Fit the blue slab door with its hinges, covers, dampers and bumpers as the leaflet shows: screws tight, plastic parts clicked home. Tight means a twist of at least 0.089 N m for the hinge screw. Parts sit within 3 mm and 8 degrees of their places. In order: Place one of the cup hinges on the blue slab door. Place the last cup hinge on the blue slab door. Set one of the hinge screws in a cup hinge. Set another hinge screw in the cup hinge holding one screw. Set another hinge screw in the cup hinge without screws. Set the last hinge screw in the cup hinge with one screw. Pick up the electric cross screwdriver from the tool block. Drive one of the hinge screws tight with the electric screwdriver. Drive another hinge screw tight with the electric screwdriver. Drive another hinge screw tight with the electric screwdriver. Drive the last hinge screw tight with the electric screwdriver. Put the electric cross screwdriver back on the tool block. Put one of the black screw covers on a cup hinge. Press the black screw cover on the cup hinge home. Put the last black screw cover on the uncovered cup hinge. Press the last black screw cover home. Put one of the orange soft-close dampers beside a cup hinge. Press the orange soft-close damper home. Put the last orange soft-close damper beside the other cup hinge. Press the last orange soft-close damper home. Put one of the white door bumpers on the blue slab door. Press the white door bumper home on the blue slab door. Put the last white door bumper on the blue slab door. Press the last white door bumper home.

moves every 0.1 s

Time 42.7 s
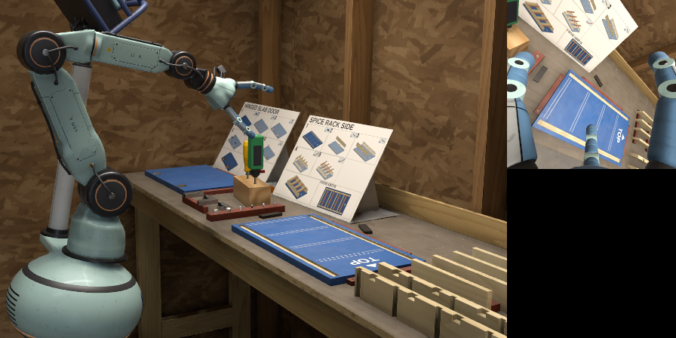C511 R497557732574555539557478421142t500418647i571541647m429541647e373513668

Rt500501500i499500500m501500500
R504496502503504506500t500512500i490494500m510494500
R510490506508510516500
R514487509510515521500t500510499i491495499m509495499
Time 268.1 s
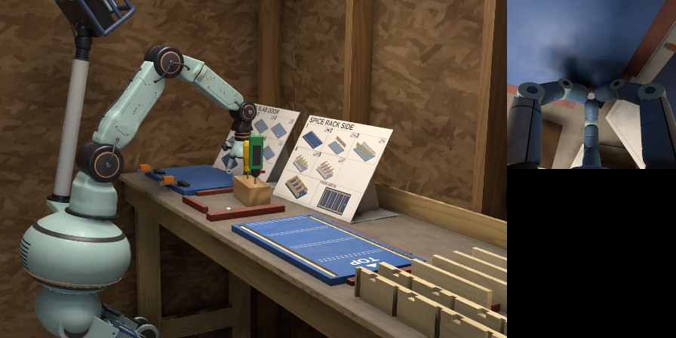C511 R488632857500600500595500532011t500486632i511507631m489507631e426524815

hold
Ri504502501m496502501
Rt500499501
hold
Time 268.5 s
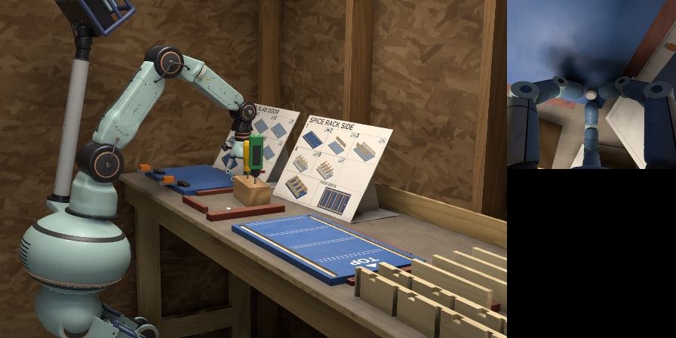C511 R488632857500600500595500532022t500481632i516509632m484509632e426524815

hold
R500492500
R498483498t500499500i501500501
R489472489501500498500
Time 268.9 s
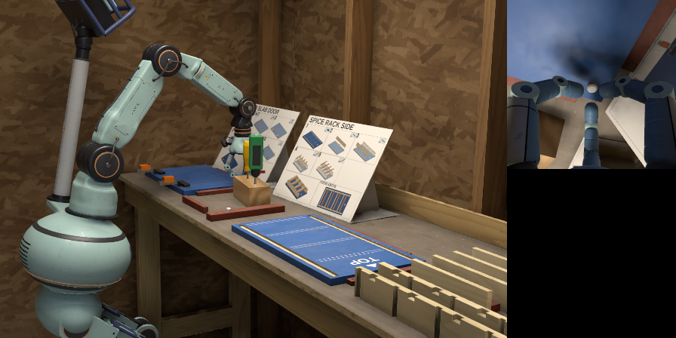C511 R487627856500600500595500532023t500481633i517510632m483509632e425523814

R479465478502500497500
R471466470503500495500m499501500
R467474466503500493500
R467484460504500492500
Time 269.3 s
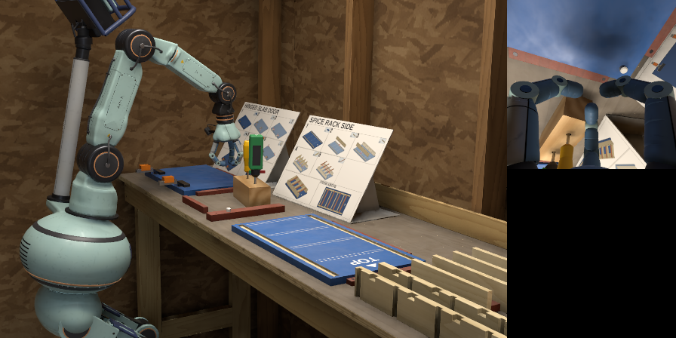C511 R475614842510599506594489532024t500480633i517510633m483510632e406511801

R471494456504500491500
R481499451502498491500
R490500448500495491500
R497500448497492492500
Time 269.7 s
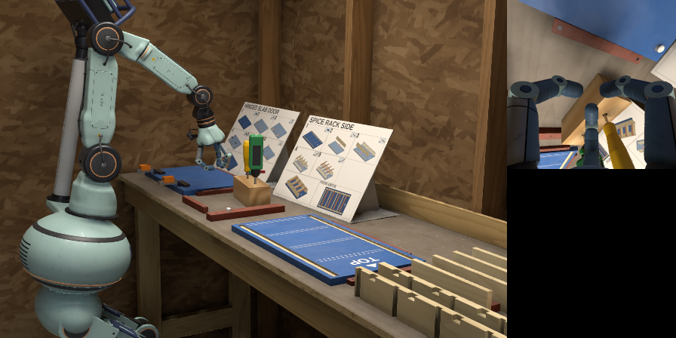C511 R468613821524597510590474536024t500480633i517510633m483510632e385506790

R503500448493489494500
R507500447491487498500
R510499447491487502500
R513499447491487505500
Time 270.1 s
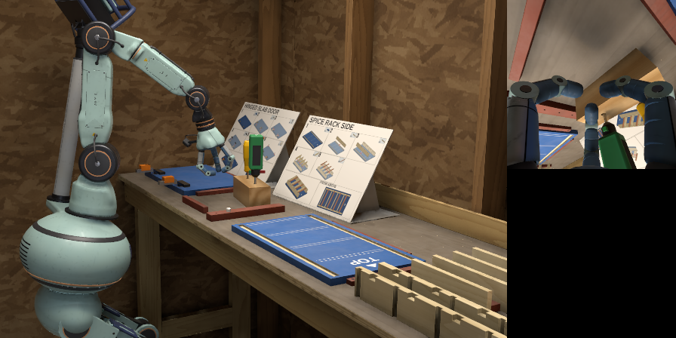C511 R471612797524597504580478556024t500480633i517510633m483510632e380506792

R514499446491486507500
R514500447493486510500
R514502447495486511500
R513508448496486511500
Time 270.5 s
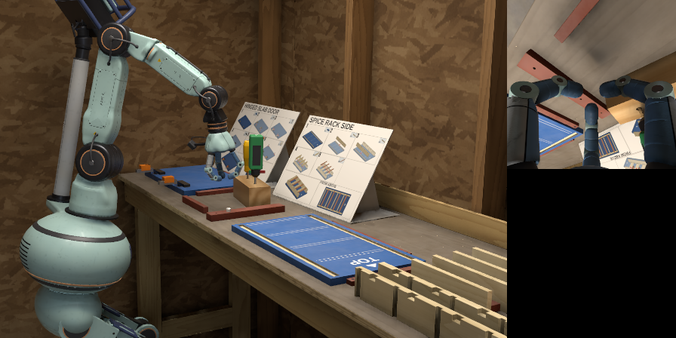C511 R476613774510600500568493573024t500480633i517510633m483510632e394508794

R511516450498486510500
R509527455499486507500
R507533462499487504500
R503523477499492502500
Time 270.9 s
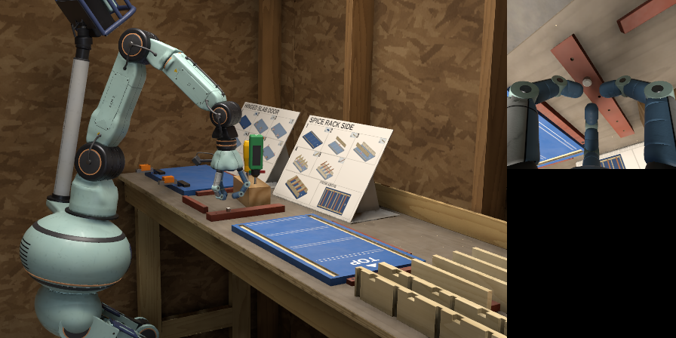C511 R479624756501600501553499585024t500480633i517510633m483510632e412512787

R501508492
hold
hold
hold
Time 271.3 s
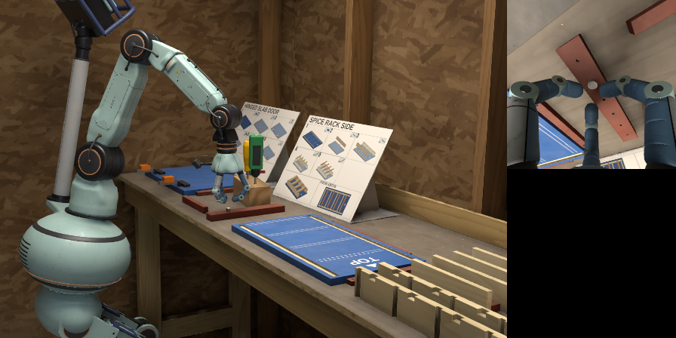C511 R479625755501600500552500585024t500480633i517510633m483510632e413513786

hold
R502509501
R502518502
R502519501
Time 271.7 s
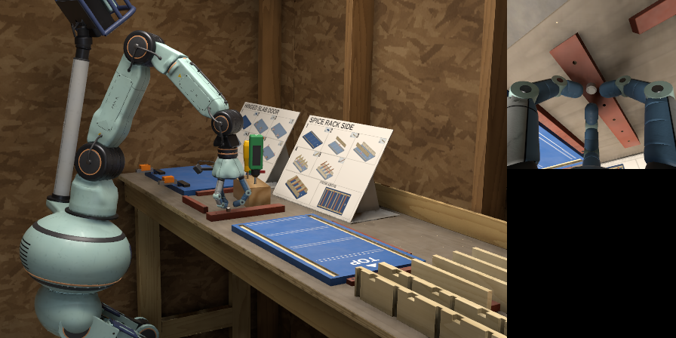C511 R480630756500600500552500585024t500480633i517510633m483510632e416514785

R500514500
R500507500
hold
Ri500501500
hold
Rt500505500i495498500m504498500
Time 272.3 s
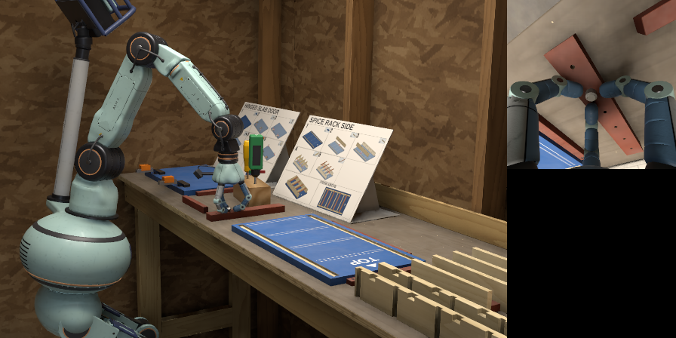C511 R480633756501600500552500585024t500480633i517510633m483510632e418515785

hold
Rt500505500m504498500
Rt500504500i496497500m504497500
Rt500504500m504497500
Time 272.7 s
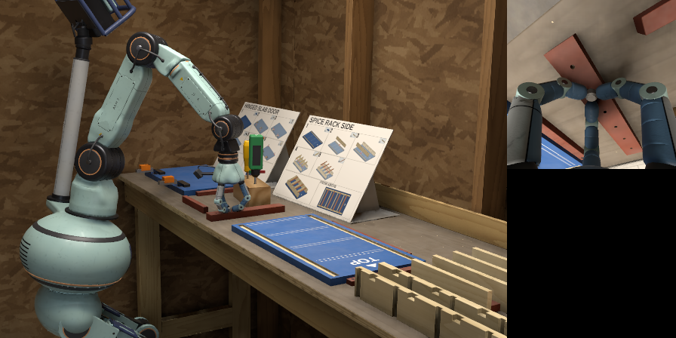C511 R480633756501600500552500585014t500486633i512507633m487508632e418515785

Rt500500499i499499500m500499500
R500501500t500501498i497498497m502499498
Rt500503497i495497495m504498496
Ri495497496
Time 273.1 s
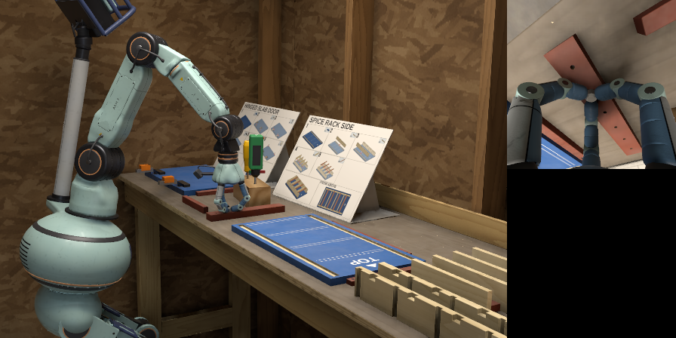C511 R480633756501600500552500585011t500486632i511507632m488506632e418515785

Rt500504498m504498498
R500499500i496497498
R500495500t500502499i497498499m502499500
R499488502
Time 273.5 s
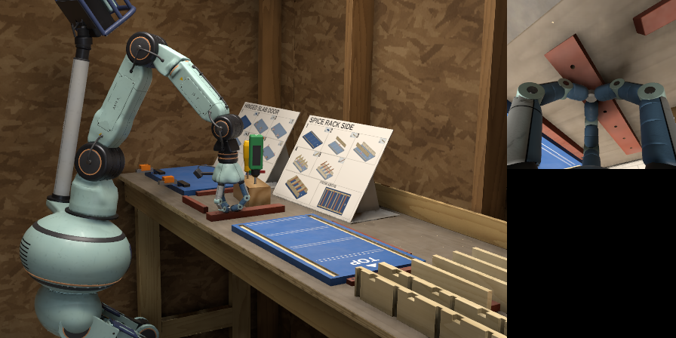C511 R480632756501600500552500585010t500487632i511507632m489506632e418514785

R495475513m502499499
R490463526500500499500
R486464537500502497500
R486472543500503496500i497497498m503498498
